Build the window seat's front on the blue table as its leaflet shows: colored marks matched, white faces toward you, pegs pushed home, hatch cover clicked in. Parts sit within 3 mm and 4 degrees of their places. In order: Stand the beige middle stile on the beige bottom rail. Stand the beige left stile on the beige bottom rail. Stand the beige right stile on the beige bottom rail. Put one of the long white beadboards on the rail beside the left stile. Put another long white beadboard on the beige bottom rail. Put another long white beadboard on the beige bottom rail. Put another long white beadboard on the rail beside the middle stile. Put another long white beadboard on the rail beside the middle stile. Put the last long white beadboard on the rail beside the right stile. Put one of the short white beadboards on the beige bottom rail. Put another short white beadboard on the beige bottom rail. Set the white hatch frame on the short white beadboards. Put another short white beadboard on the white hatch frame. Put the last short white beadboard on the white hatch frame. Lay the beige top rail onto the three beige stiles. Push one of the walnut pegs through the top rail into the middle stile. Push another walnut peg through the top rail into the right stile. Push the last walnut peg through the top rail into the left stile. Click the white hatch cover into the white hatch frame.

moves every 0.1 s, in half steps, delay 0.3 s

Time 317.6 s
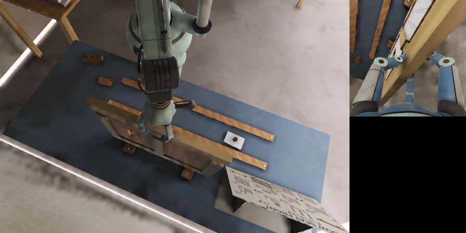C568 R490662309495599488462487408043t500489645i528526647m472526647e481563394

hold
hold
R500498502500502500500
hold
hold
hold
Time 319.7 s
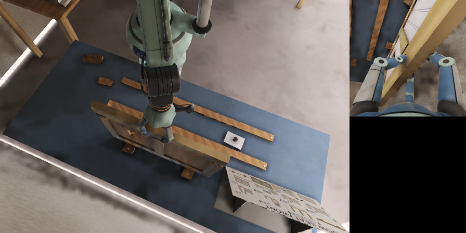C568 R490670310494599486463485408043t500489645i528526647m472526647e481564392

R500510502
R500508502
R500504500
hold
hold
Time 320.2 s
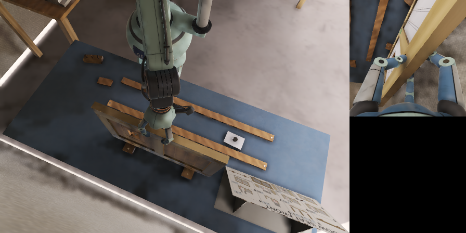C568 R490673310494599486463485408043t500489644i528526647m472526647e481565391

Rt500494499i510506500m490506500
Rt500492498i512507500m488507500
Ri513508500m487508500
R500502500t500489500i510504500m490504500
Rt500492503i504497500m496497500
Ri501493500m499493500
Rt500498503i499492500m501493500
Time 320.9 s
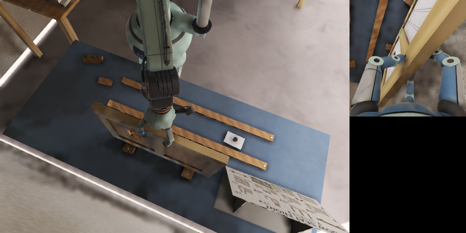C568 R490673310494599486463485408062t500483643i538532647m462532647e482565391

Rm501495499
Ri499496499
hold
hold
hold
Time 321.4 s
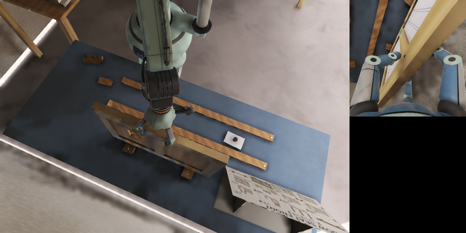C568 R490674310494599486463485408067t500475646i542526647m458526647e482565391

R500484500
R500464500i501500501
R500450502
R501446506
R512460525i499500500
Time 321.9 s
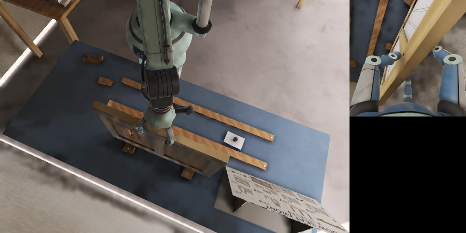C568 R490671310494599486463485408065t500475646i542525646m458525646e481565391

R520478542
R518490542
R513498531
R507502515500500500500
hold
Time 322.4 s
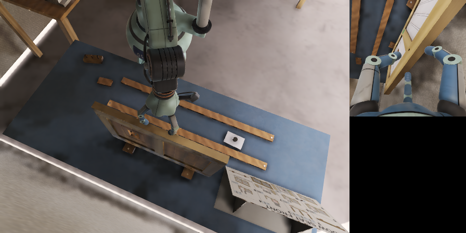C568 R492661316494599486463485409066t500475646i542525647m458525646e481560400

hold
hold
B494502500
B484507500
B472513499
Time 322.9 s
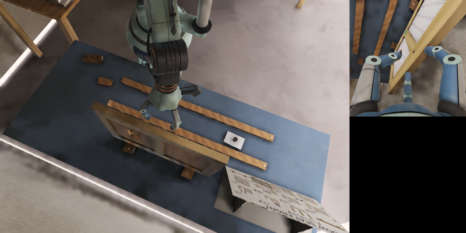C568 R493661319494599486463484409066t500475646i542525647m458525646e481558403

B460518499
B451522499
B447524499
B445524499
B446524499
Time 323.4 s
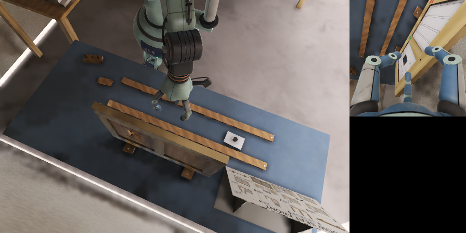C568 R504661329494599486462485409066t500475646i542525647m458525646e490558411

B451522499
B457519500
B465515500
B476511500
B489505499
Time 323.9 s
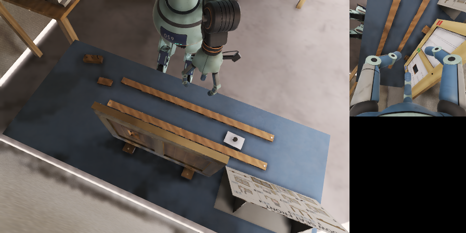C568 R527661352493599486462484409066t500475646i542525647m458525646e513558434

hold
hold
hold
hold
hold
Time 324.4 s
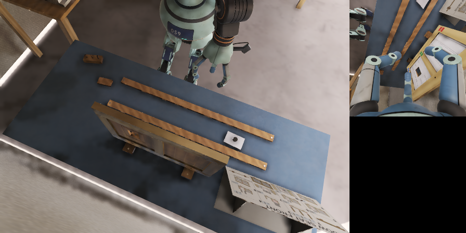C568 R533661358493599486462484409066t500475646i542525647m458525646e522558442

hold
hold
R481510512502504500500t500504500i493495499m507495500
R459522526506510499500i490493499m510493500
R436532538508516497500t500505500i490493500m510494500
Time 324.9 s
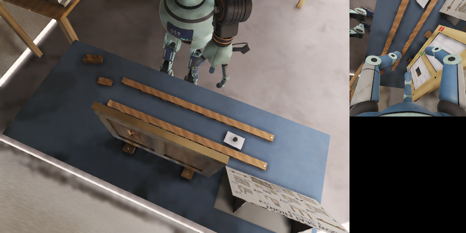C568 R533661358493599486462484409066t500475646i542525647m458525646e522558442

R417540548510522497500t500504500i490494500m510494500
R404548557512526497500i490494500m510494500
R397552562512530497500i489494500m510494500
R397552562512532499500i490494500m510494500
R395552564512534497500i490494500m510494500
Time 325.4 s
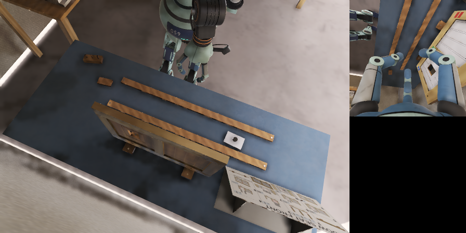C568 R517669367494600494449492414043t500481646i530517647m470517647e518558443

R397550562510536497500t500508497i491495496m509495496
R395552564510538497500t500501500i496498500m504498500
R393552564508538497500t500508497i489494495m510494495
R395552564508536499500t500515492i480489488m520489488
R395552564506538499500t500500499i499499500m501499500
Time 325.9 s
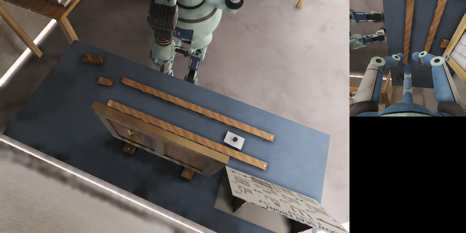C568 R489683385498600506424502435018t500485645i516509645m484509645e508559442

R397552562504538498500t500491504i508504505m493504505
R395552564504538500500
R395552564502538500500
R395552564500538502500
R393552564500538504500
